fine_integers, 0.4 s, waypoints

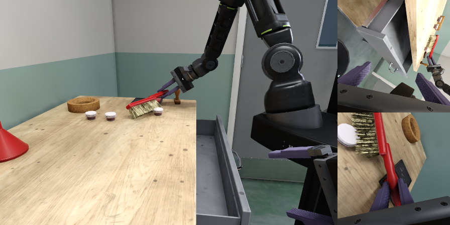R 164 -680 961, 47 -65 -60, 24 -56 80, 21. L 339 -18 925, -27 -83 -48, -5 -49 87, 110. Camera 765 131 1202, -59 -74 -32, -79 62 1
16395,-67963,96053,21760,5435,4118,2145,33906,-1770,92513,20721,-2161,-2536,11000

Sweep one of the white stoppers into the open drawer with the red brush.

16294,-62291,96094,20974,8761,5864,0,33904,-1761,92515,20715,-2158,-2534,11000
